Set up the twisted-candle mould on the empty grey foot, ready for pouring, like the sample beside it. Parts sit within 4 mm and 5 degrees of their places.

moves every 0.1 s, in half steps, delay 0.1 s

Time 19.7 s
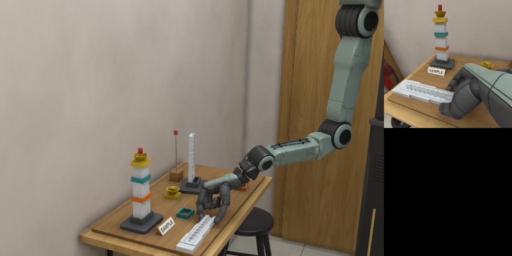C515 R519663573476582448409500542020t520528649i520582650m509553580r486550571e637609635

R495400493495500503500
R495394491493500505500t501505499i501495499
R494392489489500504500t501506499i501494499m500500499r500500499
R494396487489500504500r500501499
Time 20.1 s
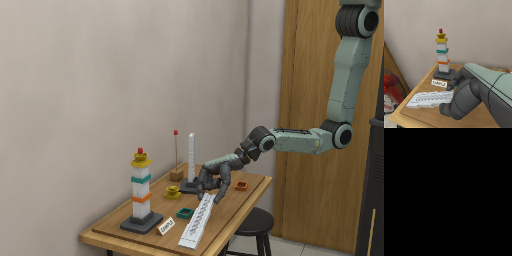C515 R518642572473579445410500543020t520528648i520582650m509553581r486550572e637609635

R492410485491500505500t500507499i501493499m500501498r500501498
R492426485491500505500m500501498r500501498
R496448489
R497468493m500500499
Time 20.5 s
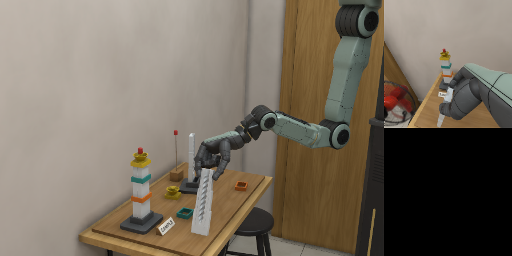C515 R516622568470574439410500544021t519528648i520582650m509553579r486551570e634609633

hold
R500496500
hold
hold
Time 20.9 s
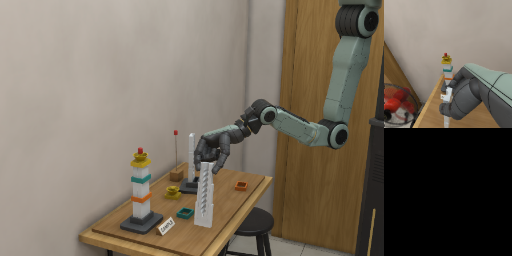C515 R516618567470573439410500544021t519528649i520582650m509553578r486551570e632609632

R504496513498504502500t502514498i502486497
R507492532498510502500t503523494i503477493
R515486557497522504500t504529492i505472491
R521482581497532506500m500500499r500500499
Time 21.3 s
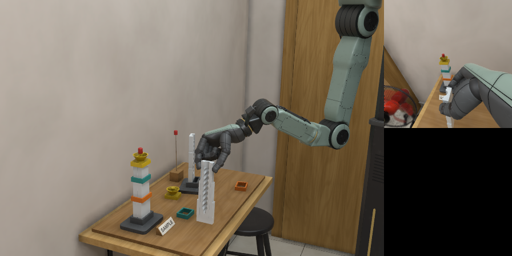C515 R517617571468573439412500547020t519528649i520582650m509553578r486551570e634609633

R525480593497540508500t503529491i505471490m500500498r500501498
R526478600496548510500
R526478600496550511500
R524478597498552512500
